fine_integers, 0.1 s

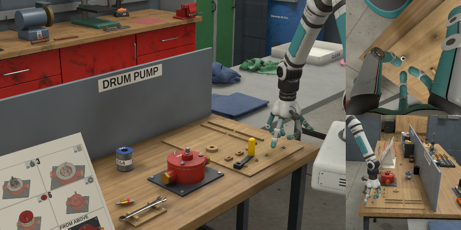R 349 -316 890, 0 0 -100, 92 -40 0, 23, tips 0 -20 133, 112 -36 129, 12 16 133, -11 16 133, -111 -36 131. Base. Camera -1 1384 1613, 40 -85 -35, -91 -42 -1
34890,-31569,89026,-26302,-17154,-32,2332,0,-1985,13267,11236,-3647,12925,1178,1566,13265,-1149,1579,13306,-11141,-3618,13056,0,0,0

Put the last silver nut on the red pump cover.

34871,-31601,88448,-25920,-17722,-29,2326,0,-1966,13264,11245,-3643,12916,1191,1571,13260,-1161,1584,13300,-11353,-3688,12839,5,8,1
